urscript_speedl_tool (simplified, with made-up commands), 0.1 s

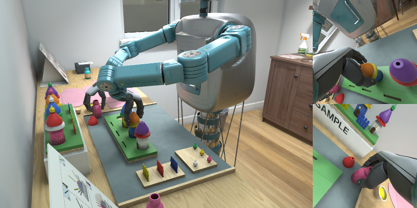R -297 458 1091, 0 100 0, -92 0 -40, 36, tips 14 19 124, 21 70 126, 4 71 125. L -92 411 866, 2 100 3, -50 4 -86, 60, tips 16 -9 125, 21 -84 126, 4 -84 126. Base. Camera 520, 0 37 93, 100 1 0

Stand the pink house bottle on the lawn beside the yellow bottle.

right: speedl(in_tool([0.055, -0.052, -0.087, 0.02, 0.00, -0.84]), a=5)
right: rq_move(197)
right: set_thumb([-0.001, -0.022, 0.011])
right: set_index([0.000, 0.018, 0.001])
right: set_middle([0.000, 0.000, 0.000])
left: speedl(in_tool([0.000, 0.000, 0.000, 0.00, 0.00, 0.00]), a=5)
left: rq_move(95)
left: set_thumb([0.000, 0.000, 0.000])
left: set_index([0.000, 0.000, 0.000])
left: set_middle([0.000, 0.000, 0.000])
set_base([0.000, 0.000, 0.00])
